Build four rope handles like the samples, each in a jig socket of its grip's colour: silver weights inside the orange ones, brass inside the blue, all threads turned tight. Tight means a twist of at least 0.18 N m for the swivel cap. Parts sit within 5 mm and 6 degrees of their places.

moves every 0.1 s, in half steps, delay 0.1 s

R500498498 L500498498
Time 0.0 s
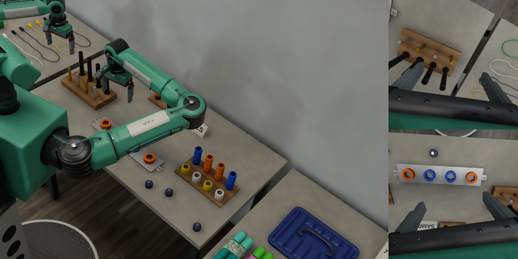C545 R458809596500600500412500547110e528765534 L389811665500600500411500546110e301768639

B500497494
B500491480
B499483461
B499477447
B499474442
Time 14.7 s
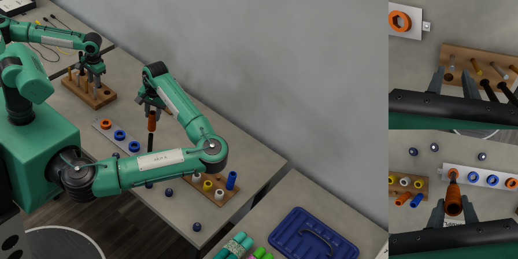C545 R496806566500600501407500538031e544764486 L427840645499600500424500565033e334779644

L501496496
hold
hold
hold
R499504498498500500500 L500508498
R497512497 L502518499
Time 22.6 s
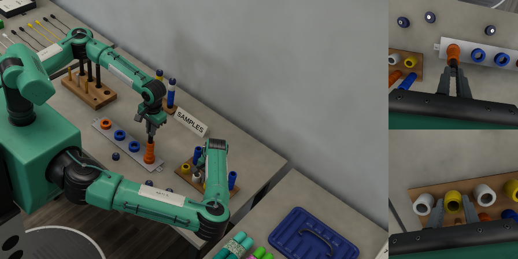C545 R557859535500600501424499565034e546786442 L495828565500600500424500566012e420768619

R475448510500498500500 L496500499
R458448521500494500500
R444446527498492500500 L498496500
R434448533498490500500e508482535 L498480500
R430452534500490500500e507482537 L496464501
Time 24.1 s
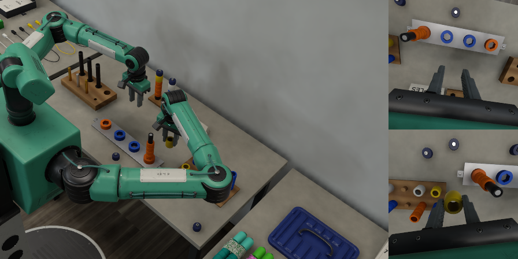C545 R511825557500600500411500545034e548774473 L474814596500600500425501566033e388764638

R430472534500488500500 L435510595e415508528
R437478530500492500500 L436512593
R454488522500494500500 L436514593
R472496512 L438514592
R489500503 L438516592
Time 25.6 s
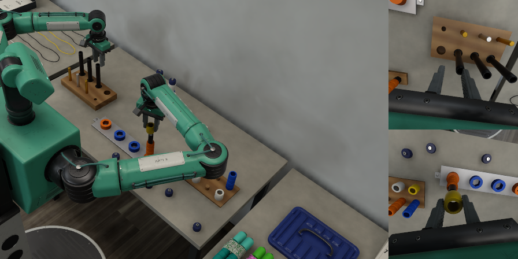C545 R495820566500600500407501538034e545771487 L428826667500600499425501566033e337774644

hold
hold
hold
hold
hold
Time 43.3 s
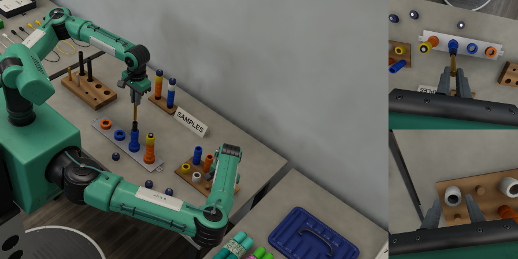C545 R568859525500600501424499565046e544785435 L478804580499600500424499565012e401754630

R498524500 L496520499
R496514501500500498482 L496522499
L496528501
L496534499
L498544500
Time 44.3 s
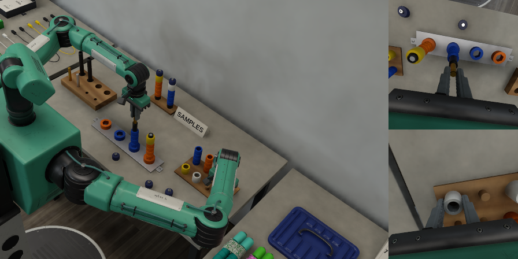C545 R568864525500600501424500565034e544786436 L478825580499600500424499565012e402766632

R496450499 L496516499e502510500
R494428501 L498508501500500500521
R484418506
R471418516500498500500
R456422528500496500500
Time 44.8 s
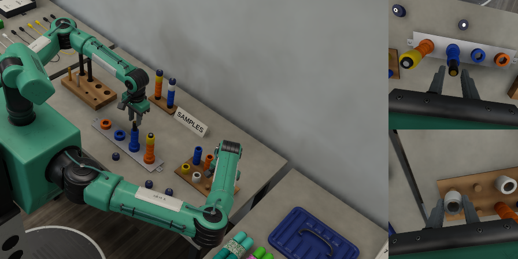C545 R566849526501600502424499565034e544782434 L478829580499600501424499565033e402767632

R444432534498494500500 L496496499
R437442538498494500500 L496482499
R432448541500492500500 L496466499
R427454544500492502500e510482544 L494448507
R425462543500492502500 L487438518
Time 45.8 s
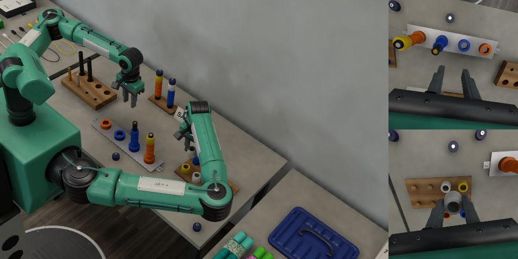C545 R532825547501600501416500554034e548774456 L468813595500600500424499565033e384760639

R423478547502492500500 L441502590
R423482547500492502500 L441508590
R420484548500492502500e497484578 L441508590e418512517
R420486548500492500500 L441512590
R420486548500490500500 L441512590
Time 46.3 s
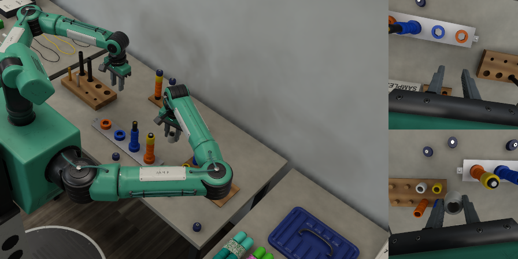C545 R512821560500600501412500548034e547770475 L453815619500600500424500565033e362764644

R421488546500490500500 L441514590
R421490546500492500500 L441514590
R421492546502492500500 L441516588e434514500
R421494546502492500500 L441516588e441510498
R425498543500494500500 L441516588500500500500
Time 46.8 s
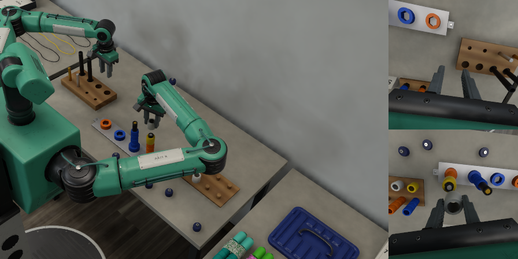C545 R491819572500600501409500541034e542768496 L438819643499600500424500565033e344769645

R435502540500494500500e473494569 L443516589
R452506527e480496547 L443518589
R471506516 L444516585
R488504505 L446514584
L450512578
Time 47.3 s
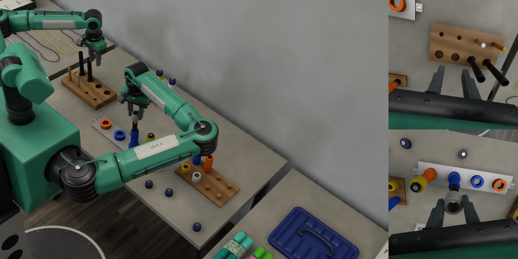C545 R478820580501600500408500538034e537767508 L423824666500600499424500565033e333773643

L460510560
L474506537
L488500516e502498500
Le506496501
L500496498
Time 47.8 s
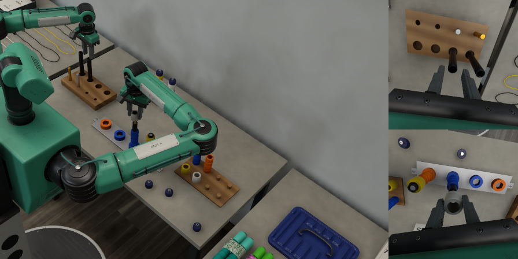C545 R478820580500600500408500538034e537767508 L415827678499600499424500565033e330774643

hold
hold
hold
R501498496 L503496495
R503500495
L503496495
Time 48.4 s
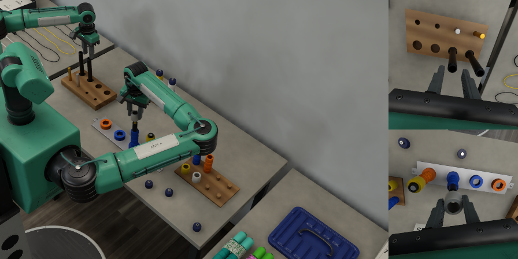C545 R478820580501600500408500538034e538768507 L416826678500600500424500565033e330774643

hold
hold
hold
R499506496 L500514498
R497512495500500502500 L500532500
R497518497500506502500 L500542500
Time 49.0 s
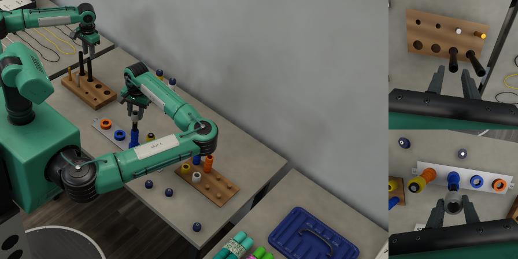C545 R478821580500600500407500538034e538768507 L416829678500600500424500565033e330775643

R499520498500514502500 L500542498500500498500
R500522498500520500500 L501532496
R501524496500520500500 L499520496500500500481
R501530496500520500500
R500536498502518500500
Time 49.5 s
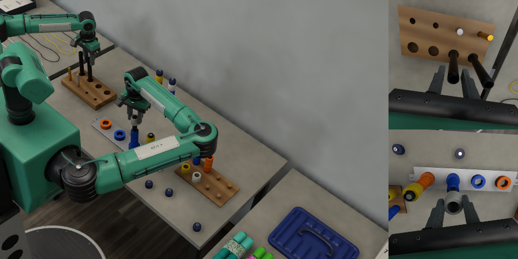C545 R478827580500600500413500550034e538772508 L416837678500600500424500565020e330778643

R499538498502516500500
R499532498500512500500
R500520498500512500500 L500500498500500500493
R500510498500510500512 L500498498500500500504
R500502498500506500500 L499484498e506492501
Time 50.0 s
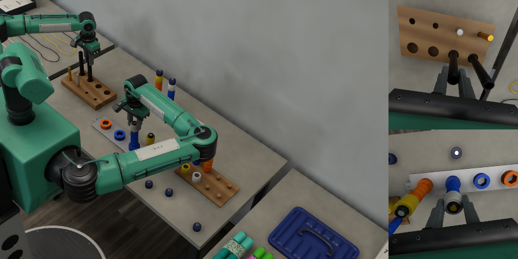C545 R478835580500600500421499561035e538776508 L416837678500600499424500565019e330778643

L499464498e506484501
L501442496e502474499
R499496496 L504434491e508478500
R501482496 L515438471e512482501
R500464498 L528454445e514482501
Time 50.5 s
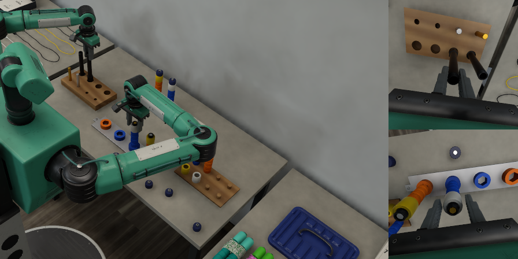C545 R478835580500600500422500562046e538775508 L417826677500600500424500565019e330773643

R503452497 L540472419
R510446494 L551482403
R537458491e511476472 L554490396
R565480485500502500500 L555496394
R590502479 L557500395
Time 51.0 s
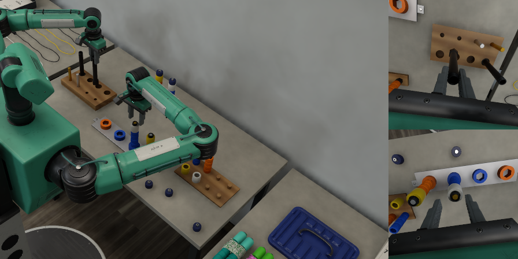C545 R483824579500600500422499562046e540770502 L428821655500600500424500565019e338770644

R601518475 L557504395
R607526477500502500500 L554504396e563496505
R604530478 L552504397e563492503
R602532478500502498500 L552506397e572494501
R605534476 L552508397e579498499
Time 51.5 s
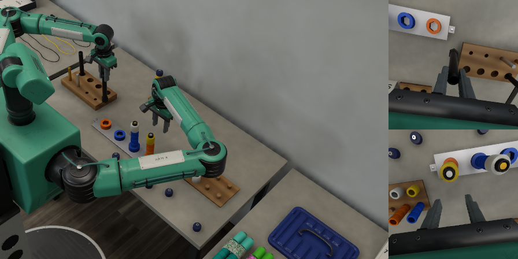C545 R509830574499600500423499564046e546775486 L443822629500600500424500565019e353769645

R604534478 L554510398e581494495
R602534478502502499500 L554510398
R600532479 L552512399
R594528480500502498500 L546514406
R572520485 L536510429500500498500
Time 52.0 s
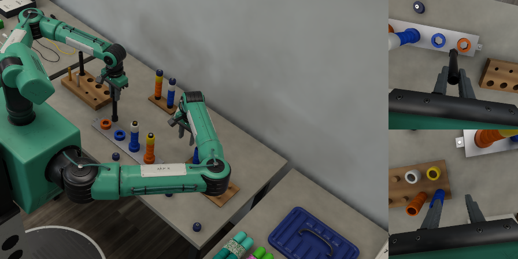C545 R537839569500600501424499565046e548779474 L457825603499600500424500565019e376768643

R546512491 L524506452
R519504497 L510502478
hold
hold
hold
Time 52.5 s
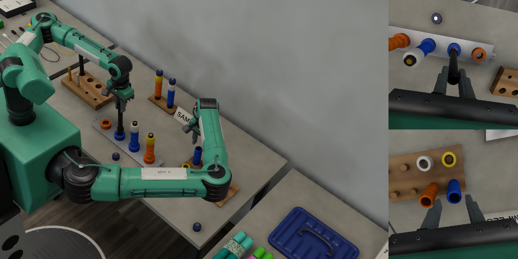C545 R546842567500600501424499565046e548780473 L462827594500600500424500565019e382769641

hold
hold
R496496499 L496498501
R494496501 L493498502
hold
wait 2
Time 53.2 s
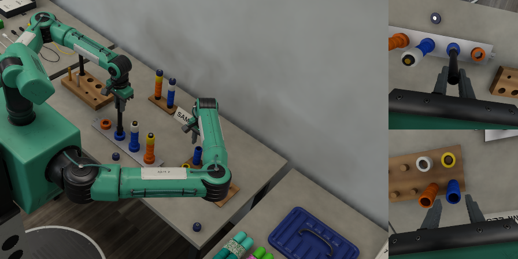C545 R545842567500600501424500565046e548780473 L461827595500600500424500565019e381769641

R498514500 L499506498
R498530500 L497514495
R498540500 L497520497
R498538501e499508512 L498520500
R498528500e499506512 L498520500e502508500
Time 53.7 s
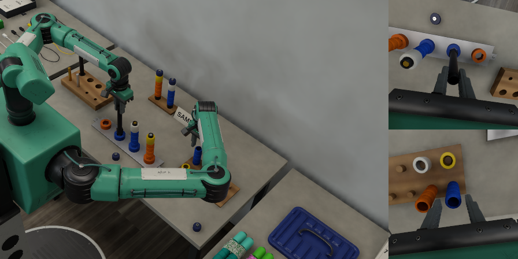C545 R545848567500600501424500565046e548783474 L461830594500600500424500565019e381771641

R498516500500500500481 L498520500e502508500
R498506500 L498520500e502508500
L498520500
L498514500
L498506500498500500514
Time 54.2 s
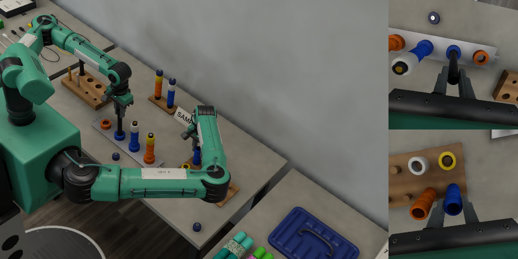C545 R545851568500600501424500565031e548783474 L461836594500600500424500565019e382773641

R498500500500500500494 L498500500
L498500500500500500500
hold
R496498499 L498498500
R496488499
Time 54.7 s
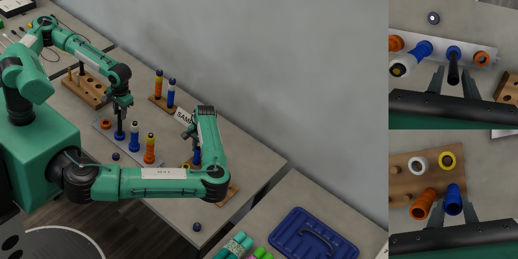C545 R545851568500600501424500565031e548783474 L461836594500600500424500565033e382773641

R498474500 L496496499
R498456500 L496482499
R494444499 L496464499
R483440504 L498438500
R467442510500498500500 L496420501
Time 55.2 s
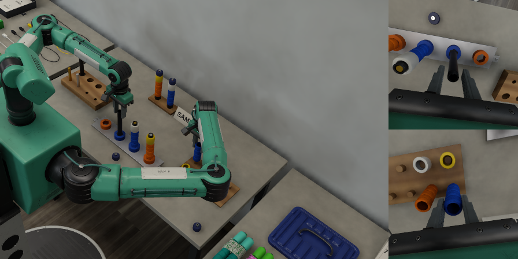C545 R545842568500600501424500565031e548780473 L461832594500600500424500565033e381770641

R446440518500496500500 L487420511
R431442522500494500500 L475438527
R422444524498492500500 L455464551e439484512
R420448526500490500500 L438484569
R419452527500490500500 L429502579
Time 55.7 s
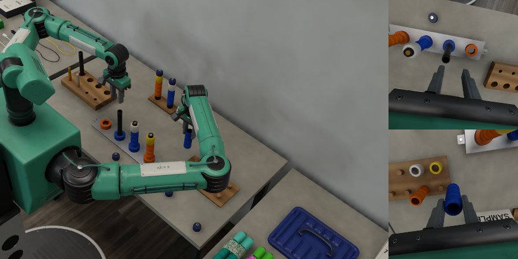C545 R529828573500600501421500561031e547774481 L455816602500600500424500565033e369764643

R417456527500490500500e488474549 L429514581
R418458525500490500500 L431522580
R418460525500490500500 L431524580
R418462525500490502500 L431526578e418520498
R417464527500490502500 L431528578e419516494
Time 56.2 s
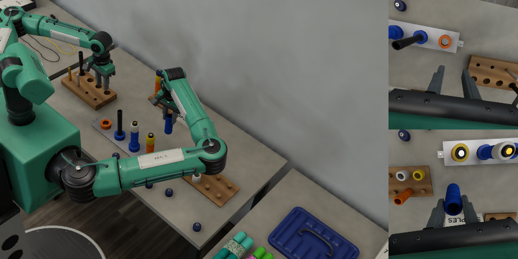C545 R508818580501600501416500554031e543767494 L437821623500600499424501565033e344770645

R415468527500490500500 L432530576
R413470526500490500500 L431530578
R413472526502490500500 L434530576
R413474526502490500500 L434530576
R413478526500490500500 L434530574
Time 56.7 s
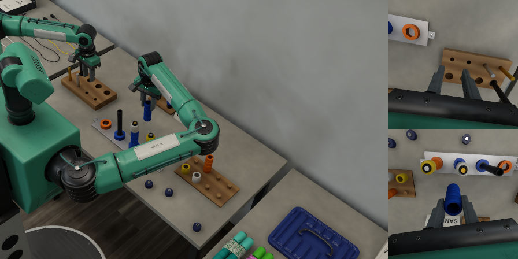C545 R486810587501600501411500546031e536762510 L419829643500600499424501566033e325775642

R413482526500490502500e459484564 L434530576e450510484
R416490525500490502500e459486560 L433530578e454506485
R424496523502492500500 L434526576
R443500515 L435524573
R465500508500498500500 L440520568
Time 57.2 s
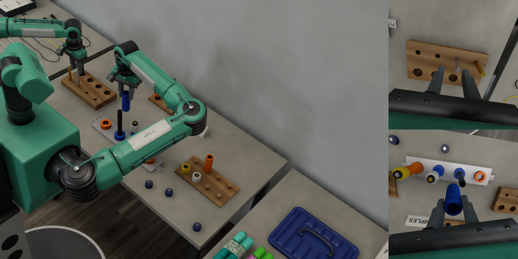C545 R464807594500600501408500538031e526759524 L402838664500600499424501565033e312778637

R485500502 L454514553
L471506534
L486500515
hold
hold
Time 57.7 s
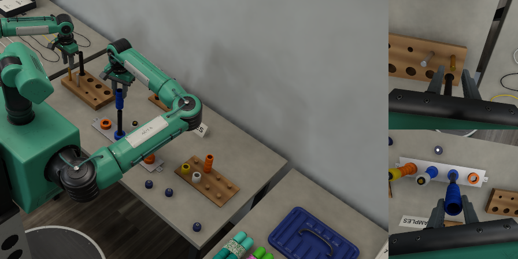C545 R461808595500600500407500538031e524759526 L393841674500600499424501565033e309779635

hold
hold
R501498496 L501498496
R503498495 L503498495
L503496495
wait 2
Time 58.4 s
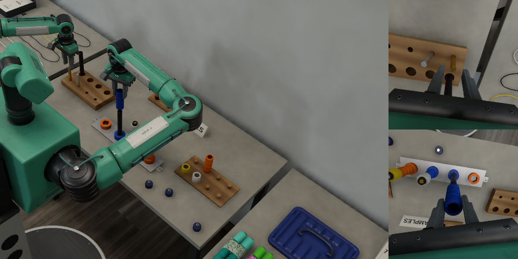C545 R462808595500600500407500538031e525759525 L393840674500600499424501565033e309779635

hold
R499508498 L500508498
R497516497 L502516499500500502500
R497522497500506500500 L502522499
R500520498500514500500 L500522498
R500520498502520500500 L499516498
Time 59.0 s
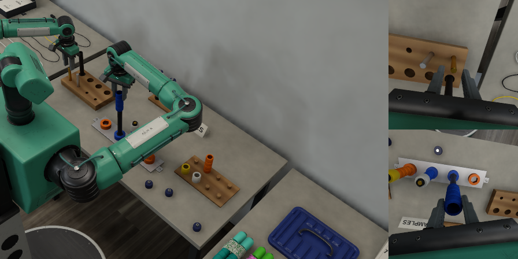C545 R461811595500600500409500541031e525761526 L394844674499600499424500565033e310781636

R500522498502520500500 L500510498500500500475
R499530496500520500500
R501538496500518500500
R500550498500512500500
R500562498500508500500
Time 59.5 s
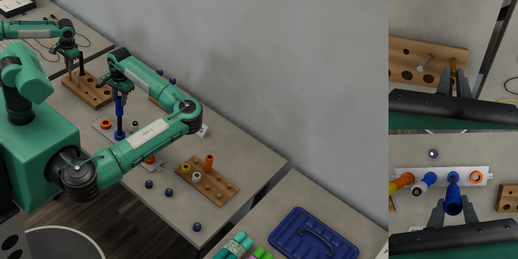C545 R461819595500600500417500556031e525766526 L394847674499600499424500565012e310781636

R499574496 L499498498502500500495
R499578498502504500500
R499576498502504500500e501540504 L500496498
R499566498500504500500e499534506 L500492498
R500550498500504500500e499528504 L501482496
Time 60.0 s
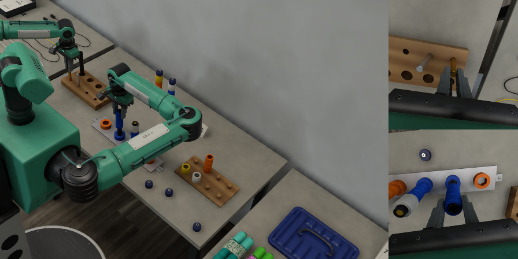C545 R461839595500600501419500559032e526776528 L394847674499600499424500565012e310781636

R501534496500506500500e500520502 L499470496
R499518496e500510500 L501448496
R499508496500504500515 L501426496e504484501
L507412489e504476501
R500498498 L515410479e513476505
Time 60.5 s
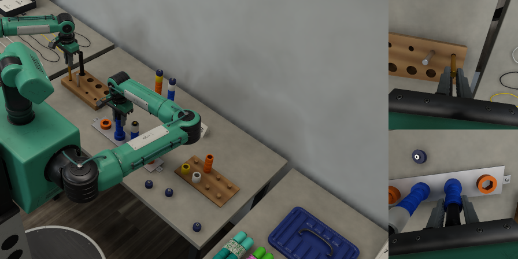C545 R461846595500600500422500562046e526778528 L394835674499600499424500565012e310777636

L528418464e517476506
R500496498 L538428454
R501482496 L546438446
R500462498 L550444438
R500434498 L554452433
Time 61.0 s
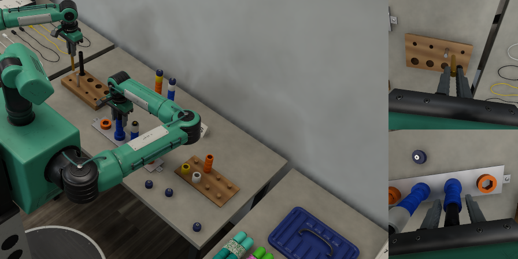C545 R461844595500600500422500562046e526777528 L403816664499600500424500565012e316771638

R501412496 L554460431
R506408493 L556466429
R515420489 L559468428e550478514
R539446475 L559470428e554476513
R566468457 L559474428500500498500e557480512
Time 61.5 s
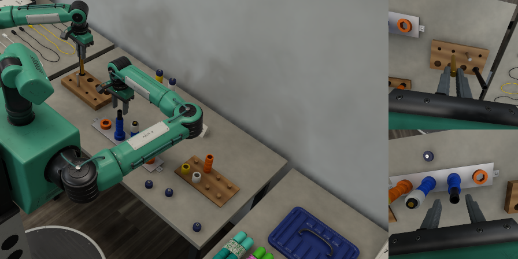C545 R463824594500600500422500562046e528766523 L417807647499600500424500565012e328766641

R586490445 L559480426e559484510
R592502442502502500500 L561480427e568480508
R591516440 L559480426e568478507
R591522440 L559482426e575480504
R590526442 L559486426e576482502
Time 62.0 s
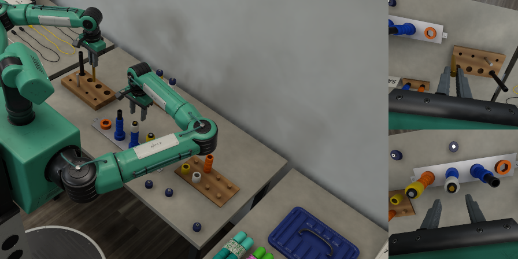C545 R486824580500600501422499563046e541769501 L433802629500600500424500565012e344760643

R590530442 L559490426e579480499
R588532443498502500500 L559490428
R588534443 L559492426
R588536443500502498500 L559494426
R586540443e512520417 L557496428
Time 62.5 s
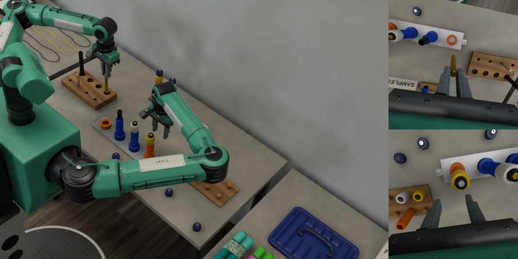C545 R509832566500600501423499564046e547775477 L449800610500600500424500565012e365756642

R586540445e507516423 L554500431
R583542446e503516429 L548504440
R583548448498502500500 L533508457
R580548450 L521502474
R574554452500502498500 L505506487
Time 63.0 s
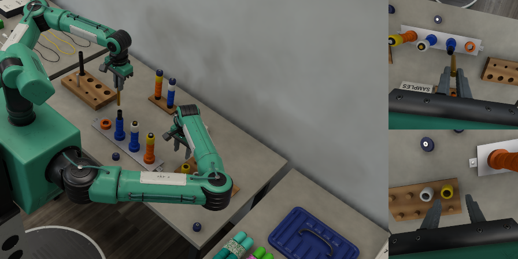C545 R532844552500600501424499565046e548780458 L461801595500600500424500565012e380754638

R566554459
R545546470
R523534483
R507518496
hold
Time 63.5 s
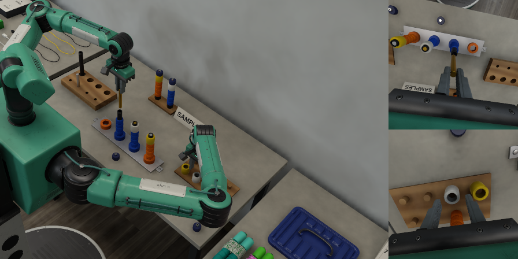C545 R545856544500600501424499565046e547784451 L462802594500600500424500565012e381754638

hold
R496496499
hold
hold
R496496501 L496498501
R495496503 L493498502
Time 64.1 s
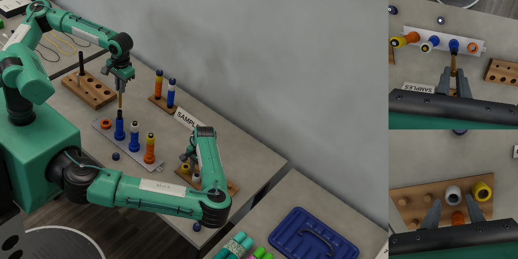C545 R545856544501600501424500565046e547784451 L462802594500600500424500565012e381754638

hold
hold
L496498499
hold
R496502499 L496500499
R499512498 L496508499498500500500
